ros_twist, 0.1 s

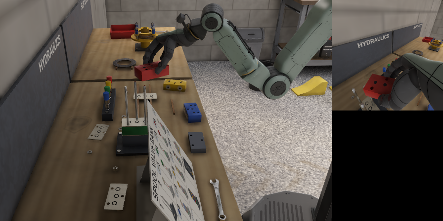R 693 182 299, 41 41 -82, 71 -71 0, 49, tips 19 21 148, 31 89 150, 8 90 150, -14 52 67. Base. Camera 392 1202 733, 21 -84 -50, -97 -24 1

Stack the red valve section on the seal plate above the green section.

twist: {linear: {x: 0.090, y: 0.155, z: 0.041}, angular: {x: 0.01, y: 0.03, z: -1.03}}
gripper: {position: 0.035}
thumb: {thumb_x: 0.000, thumb_y: 0.000, thumb_z: 0.000}
index: {index_x: 0.000, index_y: 0.000, index_z: 0.000}
middle: {middle_x: 0.000, middle_y: 0.000, middle_z: 0.000}
ring: {ring_x: 0.000, ring_y: 0.000, ring_z: 0.000}
cmd_vel: {linear: {x: 0.000, y: 0.000}, angular: {z: 0.00}}
